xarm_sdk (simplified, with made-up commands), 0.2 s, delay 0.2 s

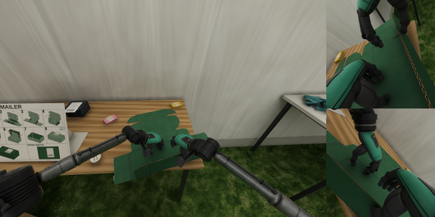R 453 -88 850, 15 7 -99, 86 48 16, 53, tips 17 11 124, 21 79 125, 4 80 125, -12 80 122, -28 82 109. L 492 25 797, 1 0 -100, -55 84 0, 37, tips 15 -21 124, 21 -71 125, 4 -73 125, -12 -74 122, -27 -77 109. Base. Head -2 36. Camera 105 -3 1397, 78 -3 -62, -3 -100 0
right.set_servo_cartesian([453.1, -88.5, 849.8, 170.6, 0.6, 119.2])
right.set_gripper_position(470)
right.move_thumb(16.5, 11.4, 124.2)
right.move_index(21.2, 79.3, 125.3)
right.move_middle(4.1, 79.7, 125.1)
right.move_ring(-12.4, 80.4, 121.7)
right.move_little(-27.7, 82.1, 109.0)
left.set_servo_cartesian([492.5, 25.1, 796.9, -179.9, 0.3, -146.6])
left.set_gripper_position(324)
left.move_thumb(14.7, -20.7, 123.6)
left.move_index(20.5, -71.4, 124.5)
left.move_middle(4.1, -73.2, 124.7)
left.move_ring(-12.3, -74.4, 121.7)
left.move_little(-27.4, -76.7, 109.1)
base.move(0.0, 0.0, 0.0)
head.move(-1.9, 36.0)

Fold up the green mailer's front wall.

right.set_servo_cartesian([489.2, -79.0, 833.6, 171.7, 0.5, 119.2])
right.set_gripper_position(368)
right.move_thumb(14.3, 15.0, 124.7)
right.move_index(21.0, 78.9, 125.4)
right.move_middle(4.1, 79.0, 124.3)
right.move_ring(-12.5, 80.3, 121.7)
right.move_little(-27.7, 82.8, 109.1)
left.set_servo_cartesian([490.4, 26.2, 782.6, -179.9, 0.1, -146.7])
left.set_gripper_position(292)
left.move_thumb(15.7, -23.7, 123.7)
left.move_index(20.9, -72.0, 125.0)
left.move_middle(4.2, -73.2, 124.8)
left.move_ring(-12.3, -74.3, 121.7)
left.move_little(-27.4, -77.3, 109.1)
base.move(0.1, 0.1, 0.0)
